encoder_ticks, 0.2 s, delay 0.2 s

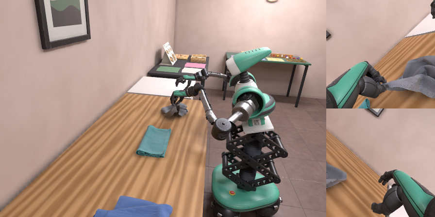R joints 61 79 -34 134 45 -51 49, 563 -209 946, 49 13 -86, 83 22 51, 60, tips 15 9 124, 24 84 125, 6 84 125, -10 40 66, -21 39 60. L joints 74 58 -43 132 43 -74 48, 560 140 938, 37 -9 -93, -90 23 -38, 0, tips 15 -35 125, 24 -49 125, 2 -47 124, -10 -43 56, -22 -42 51. Torso joints 122. Base. Camera 340 1655 1540, 18 -90 -39, -98 -21 3
2745,2941,1658,3578,2561,1468,2609,60,15,9,124,24,84,125,6,84,125,-10,40,66,-21,39,60,2885,2705,1559,3546,2539,1201,2595,0,15,-35,125,24,-49,125,2,-47,124,-10,-43,56,-22,-42,51,122,0,0,2048

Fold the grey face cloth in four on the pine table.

2745,2941,1658,3578,2561,1468,2609,60,15,9,124,24,84,125,6,85,125,-10,40,65,-21,39,60,2883,2743,1601,3568,2536,1220,2612,0,18,-60,115,21,-41,121,5,-39,120,-10,-44,55,-22,-42,51,122,0,0,2048
